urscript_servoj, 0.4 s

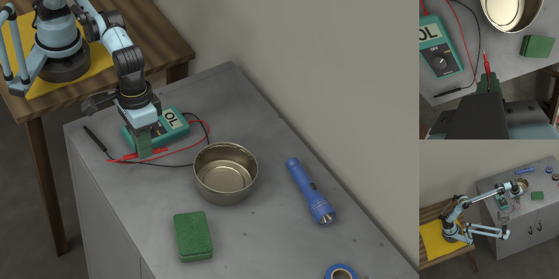R joints 49 38 81 1 78 -90, 364 -407 996, 15 -14 -98, 64 -74 21, 9. Camera 647 -1229 2062, -12 63 -76, 97 24 5
servoj([0.8487, 0.6663, 1.4136, 0.0190, 1.3608, -1.5715])
rq_move(232)

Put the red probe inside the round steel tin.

servoj([0.6179, 0.7587, 1.4189, -0.2614, 1.0547, -1.4630])
rq_move(239)
